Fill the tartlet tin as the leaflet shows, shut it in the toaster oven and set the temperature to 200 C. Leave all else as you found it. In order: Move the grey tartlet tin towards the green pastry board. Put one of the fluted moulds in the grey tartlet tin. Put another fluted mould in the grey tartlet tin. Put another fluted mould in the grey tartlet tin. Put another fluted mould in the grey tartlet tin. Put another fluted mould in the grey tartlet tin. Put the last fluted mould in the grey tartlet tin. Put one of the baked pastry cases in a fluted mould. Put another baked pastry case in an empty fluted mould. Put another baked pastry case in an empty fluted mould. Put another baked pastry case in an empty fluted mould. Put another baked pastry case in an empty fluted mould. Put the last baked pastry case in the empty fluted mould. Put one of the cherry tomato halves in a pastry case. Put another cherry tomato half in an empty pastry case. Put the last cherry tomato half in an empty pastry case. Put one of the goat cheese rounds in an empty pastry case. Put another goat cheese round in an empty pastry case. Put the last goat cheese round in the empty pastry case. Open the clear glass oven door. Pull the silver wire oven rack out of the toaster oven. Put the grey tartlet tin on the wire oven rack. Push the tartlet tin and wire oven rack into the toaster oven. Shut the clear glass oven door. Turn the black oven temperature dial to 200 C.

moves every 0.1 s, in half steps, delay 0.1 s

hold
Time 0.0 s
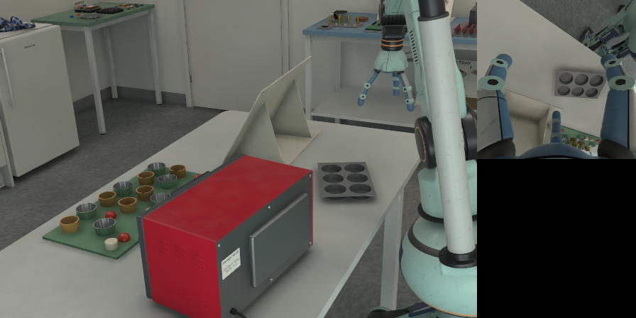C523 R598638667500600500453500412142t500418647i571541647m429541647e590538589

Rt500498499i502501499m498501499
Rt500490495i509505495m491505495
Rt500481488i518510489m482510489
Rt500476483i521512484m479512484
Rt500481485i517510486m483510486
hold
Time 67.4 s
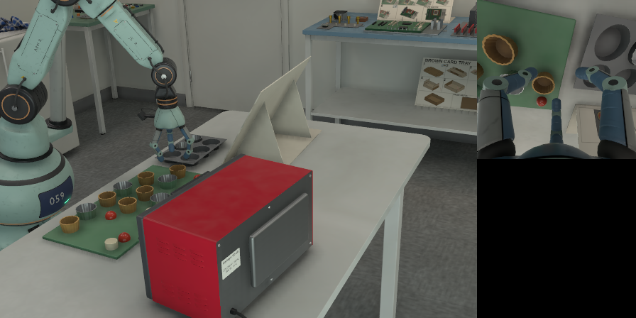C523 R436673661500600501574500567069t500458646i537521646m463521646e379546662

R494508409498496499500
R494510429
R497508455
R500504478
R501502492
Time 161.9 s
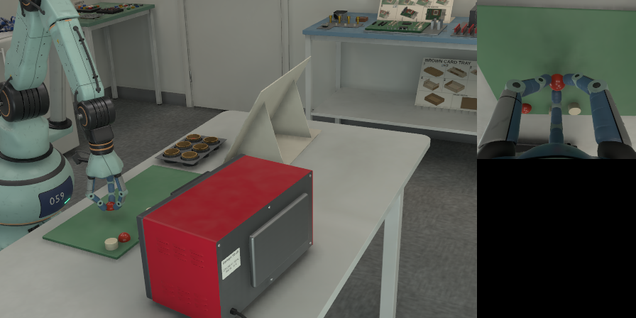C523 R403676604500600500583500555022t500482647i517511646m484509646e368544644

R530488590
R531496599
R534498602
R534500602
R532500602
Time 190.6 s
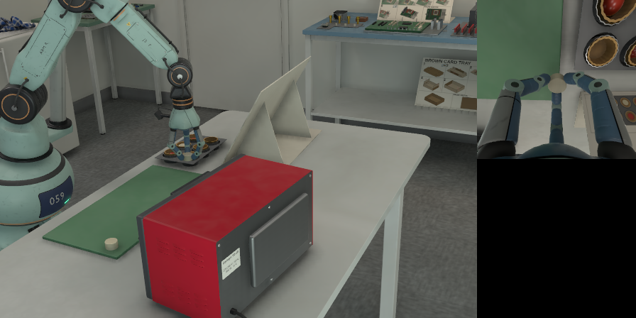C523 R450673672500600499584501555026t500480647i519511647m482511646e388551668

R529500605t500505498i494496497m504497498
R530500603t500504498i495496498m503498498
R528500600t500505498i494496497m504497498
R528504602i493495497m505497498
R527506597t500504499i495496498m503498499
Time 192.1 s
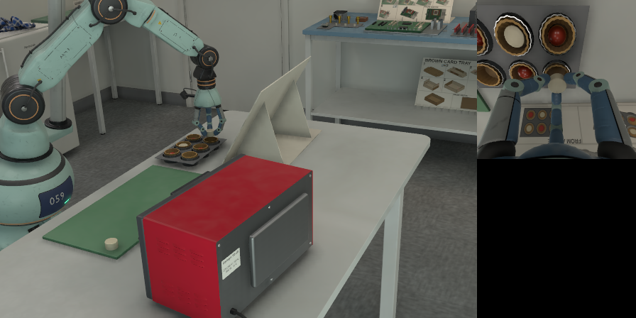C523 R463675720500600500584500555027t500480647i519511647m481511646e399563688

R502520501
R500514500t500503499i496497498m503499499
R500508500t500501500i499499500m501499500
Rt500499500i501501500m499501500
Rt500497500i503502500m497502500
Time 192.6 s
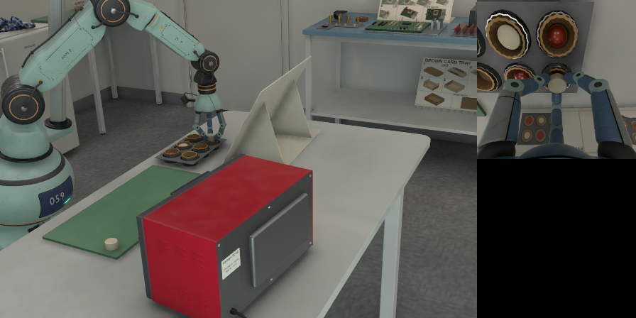C523 R463679720500600500584500555028t500479647i520512647m481511647e400565689

Rt500495500i504502500m496502500
Rt500496500
Rt500497500i501501500m499501500
hold
hold
Rm499500500
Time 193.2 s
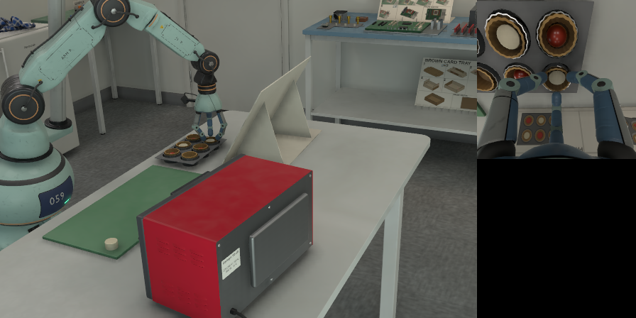C523 R463679720500600500584500555037t500474647i523514647m477513647e400565689

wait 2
R494478483t500496500i503501500m497502500
R487458462
R477466435
R470488410
R468500398
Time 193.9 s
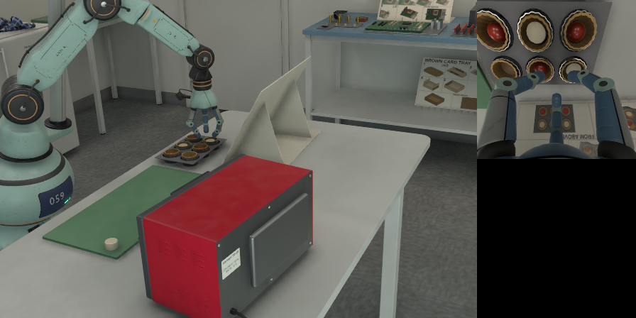C523 R458673703500600500584500555044t500470647i526515647m474515647e394557681

R466500398
R465500400
R464500397
R467500396
R466500398
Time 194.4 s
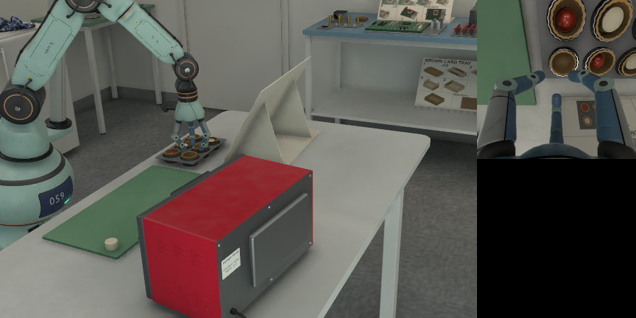C523 R449673678500600500584499555044t500470647i526515647m474515647e387550668

R466500398
R466498398
R466500398
R466500398
R467500400
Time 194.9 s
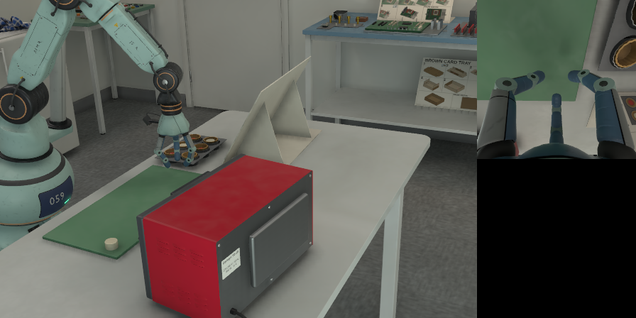C523 R440673650500600501583499555044t500470647i526515647m474515647e381547658

R467500400
R465500400
R467500400
R468500398
R468500398
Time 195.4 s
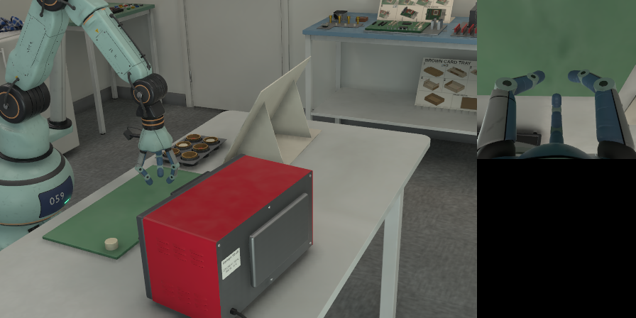C523 R431673622500600501584499555044t500470647i526515647m474515647e377547649

R465500400
R465500400
R465500400
R466500398
R467502400
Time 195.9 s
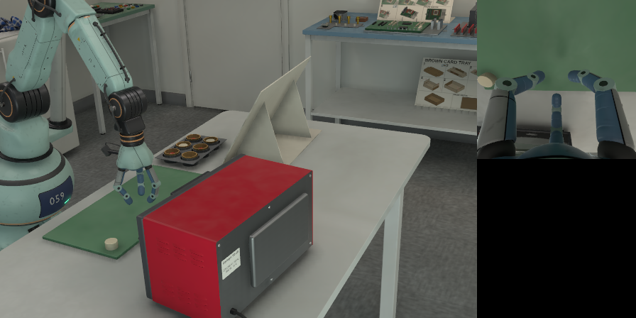C523 R421673594500600501583499555044t500470647i526515647m474515647e376551638

R468502398
R466506398
R466512402
R471518417
R478520433
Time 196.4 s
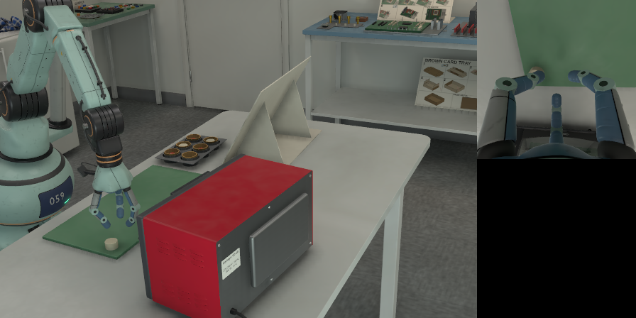C523 R412675568500600501584499555044t500470647i526515647m474515647e375558624

R486514460
R492506482
R499502493
hold
hold
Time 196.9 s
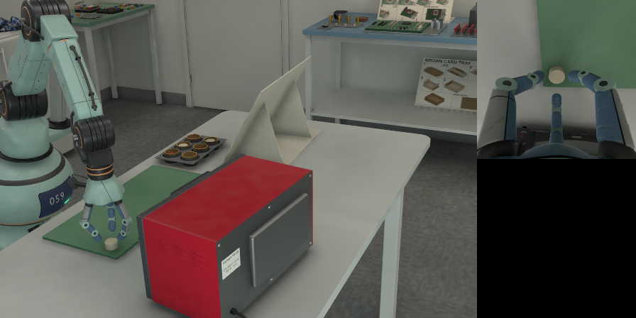C523 R410678562500600500584500555044t500470647i526515647m474515647e375561620

R500500500
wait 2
R499514502
R497528501
R497530501
R500522500
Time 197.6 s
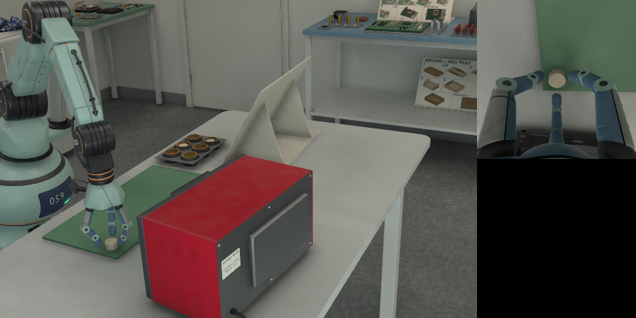C523 R410683562500600500584500555044t500470647i526515647m474515647e376563619

R500512500
hold
hold
Rt500507500i494497500m505497500
Rt500513500i489494500m510494500
Rt500513500i489494500m510494500
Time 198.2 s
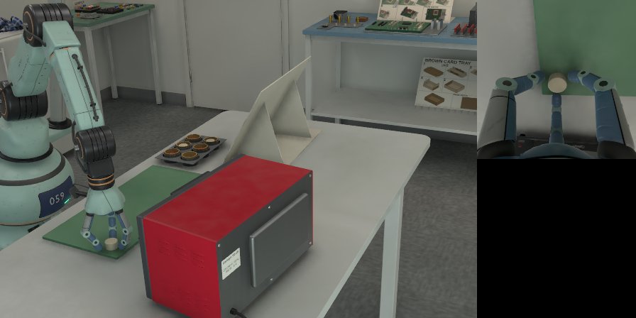C523 R410684562500600500584500555034t500476647i522513647m478513647e377564618

Rt500511500i489494500m511494500
Rt500503499i496498498m502499499
Rt500506496i492495495m506496496
Ri491494494m507496495
Ri492494495
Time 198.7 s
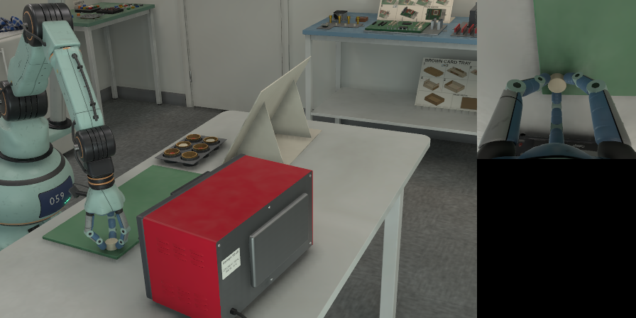C523 R410684562500600500584500555026t500480647i518511647m481511647e377564618

hold
hold
R501470503
R504444510
R512448539
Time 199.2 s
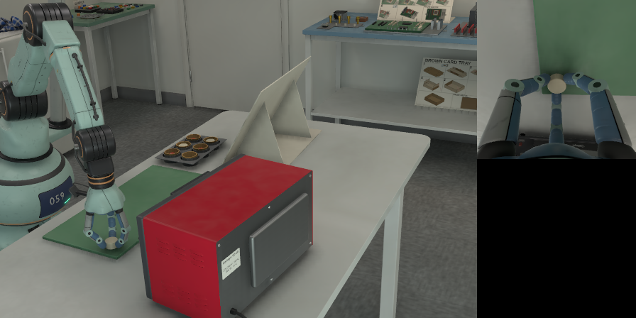C523 R410678563500600500584500555026t500480647i518511647m481511646e375561621

R521468571
R527486589
R530496596
R531500599
R531500599
